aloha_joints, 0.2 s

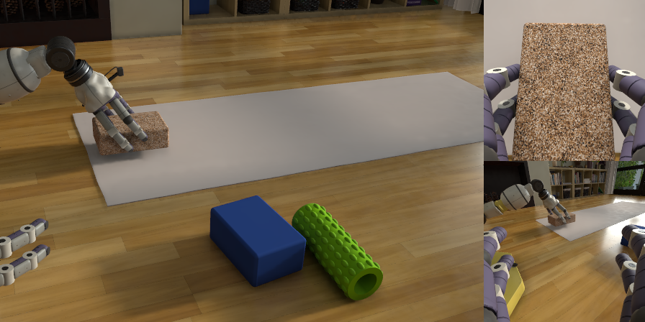R joints -3 34 -5 131 108 -57 13, 448 -119 254, 16 99 -7, 99 -16 -3, 202, tips 29 -117 235, 29 116 235, -29 116 235, -29 -116 235. L joints -2 15 32 132 22 -79 101, 543 697 77, 52 23 -82, 41 -91 1, 143, tips 29 84 235, 29 -85 235, -29 -85 235, -29 84 235. Torso joints 43. Camera 954 -978 924, -2 87 -49, 100 5 5
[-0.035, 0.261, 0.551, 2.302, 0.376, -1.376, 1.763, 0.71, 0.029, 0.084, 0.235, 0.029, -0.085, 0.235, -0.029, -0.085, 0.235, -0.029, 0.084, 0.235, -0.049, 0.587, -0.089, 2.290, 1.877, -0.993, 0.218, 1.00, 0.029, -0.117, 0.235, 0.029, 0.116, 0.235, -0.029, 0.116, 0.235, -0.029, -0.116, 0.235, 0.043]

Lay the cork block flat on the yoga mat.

[-0.038, 0.249, 0.547, 2.291, 0.351, -1.359, 1.766, 0.64, 0.029, 0.059, 0.235, 0.029, -0.044, 0.233, -0.029, -0.042, 0.233, -0.029, 0.041, 0.232, -0.050, 0.586, -0.090, 2.288, 1.879, -0.995, 0.215, 1.00, 0.029, -0.117, 0.235, 0.029, 0.116, 0.235, -0.029, 0.116, 0.235, -0.029, -0.116, 0.235, 0.044]
